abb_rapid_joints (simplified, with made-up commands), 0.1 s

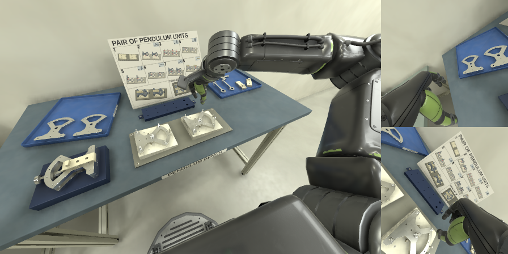R joints 121 51 -103 120 73 -76 52, 472 -189 126, 10 -22 -97, 96 27 4, 15, tips 15 26 125, 15 68 126, 6 44 74, -10 40 66, -21 39 59. L joints 109 86 -75 104 80 -91 30, 418 481 182, 1 0 -100, -96 -26 -1, 80, tips 15 1 124, 24 -95 125, 7 -94 125, -10 -40 66, -22 -39 60. Torso joints 289. Base. Camera 95 -22 408, 64 -23 -73, -33 -94 0
T_ROB_R: MoveAbsJ [121.0,51.2,-102.9,120.5,73.2,-76.2,52.0], v10, fine, tool0;
T_ROB_R: g_MoveTo 14.8;
T_ROB_R: Set_thumb [15.1,26.0,124.8];
T_ROB_R: Set_index [15.4,68.0,125.7];
T_ROB_R: Set_middle [6.2,43.5,74.3];
T_ROB_R: Set_ring [-9.7,40.1,66.0];
T_ROB_R: Set_little [-21.0,39.1,59.4];
T_ROB_L: MoveAbsJ [108.9,85.9,-74.6,103.7,79.7,-91.0,30.0], v10, fine, tool0;
T_ROB_L: g_MoveTo 80.4;
T_ROB_L: Set_thumb [15.0,0.9,124.3];
T_ROB_L: Set_index [24.1,-94.9,125.3];
T_ROB_L: Set_middle [6.7,-94.1,125.1];
T_ROB_L: Set_ring [-9.9,-40.2,66.1];
T_ROB_L: Set_little [-21.6,-38.7,59.6];
Set_torso [289.3];
Set_base [0.0,0.0,0.0];

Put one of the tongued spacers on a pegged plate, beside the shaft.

T_ROB_R: MoveAbsJ [121.0,51.2,-102.9,120.4,73.2,-76.1,52.0], v150, fine, tool0;
T_ROB_R: g_MoveTo 14.6;
T_ROB_R: Set_thumb [15.3,25.5,124.8];
T_ROB_R: Set_index [15.3,67.7,125.7];
T_ROB_R: Set_middle [6.1,44.0,74.1];
T_ROB_R: Set_ring [-9.8,40.1,66.0];
T_ROB_R: Set_little [-21.1,38.8,59.8];
T_ROB_L: Set_thumb [15.0,0.8,124.3];
T_ROB_L: Set_index [24.0,-95.6,125.2];
T_ROB_L: Set_middle [6.8,-93.9,125.1];
T_ROB_L: Set_ring [-9.9,-40.2,66.3];
T_ROB_L: Set_little [-21.3,-38.8,58.7];
Set_base [5.6,-53.1,5.7];
